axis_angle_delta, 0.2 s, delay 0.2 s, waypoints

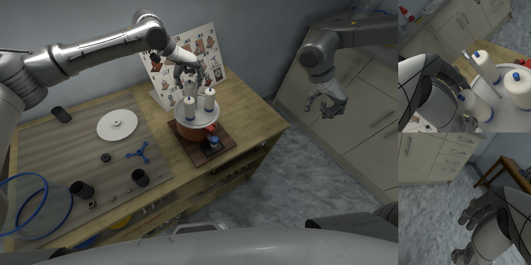R 490 -464 206, 0 0 -100, -51 -86 0, 42, tips 14 22 134, 26 79 135, 7 80 135, -11 44 71. L 644 -20 230, -3 3 -100, -13 99 3, 43, tips 14 -21 134, 26 -81 136, 7 -80 135, -11 -43 68. Base. Head -6 56. Camera 127 -8 665, 56 -6 -83, -10 -100 0

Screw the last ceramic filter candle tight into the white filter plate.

right position: 0.0 -0.1 -0.1; rotation: -0.71 0.20 0.68 0.5; gripper: 4.2; thumb: 0.0 0.0 0.0; middle: 0.0 0.0 0.0; ring: 0.0 -0.1 -0.1
left position: 0.0 -0.3 0.0; rotation: -0.01 -0.01 1.00 50.4; gripper: 4.6; thumb: 0.0 0.0 0.0; index: 0.0 0.0 0.0; middle: 0.0 0.0 0.0; ring: 0.0 0.0 0.3
base: 0.0 0.0 0.0
head: 0.0 -0.1
